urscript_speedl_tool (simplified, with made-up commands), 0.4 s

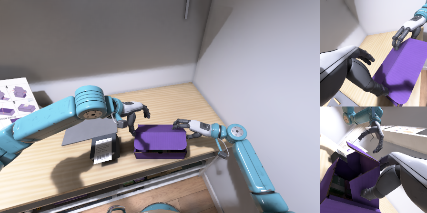R 95 487 302, -65 73 21, -69 -68 25, 63, tips 16 7 124, 21 87 125, 4 84 125. L -79 397 285, 19 98 -9, -46 1 -89, 82, tips 15 2 124, 21 -95 125, 4 -95 125. Base. Head 0 46. Camera 1427, 0 72 70, 100 0 0

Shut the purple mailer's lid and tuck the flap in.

right: speedl(in_tool([-0.076, 0.045, -0.027, 0.37, 0.08, -0.16]), a=5)
right: rq_move(70)
right: set_thumb([0.001, -0.013, 0.000])
right: set_index([0.000, 0.012, 0.000])
right: set_middle([0.000, 0.012, 0.000])
left: speedl(in_tool([0.102, -0.061, 0.050, -0.44, -0.08, -0.55]), a=5)
left: rq_move(36)
left: set_thumb([0.000, 0.000, 0.000])
left: set_index([0.000, 0.000, 0.000])
left: set_middle([0.000, 0.000, 0.000])
set_base([0.000, 0.000, 0.000])
set_head([0.00, 0.00])
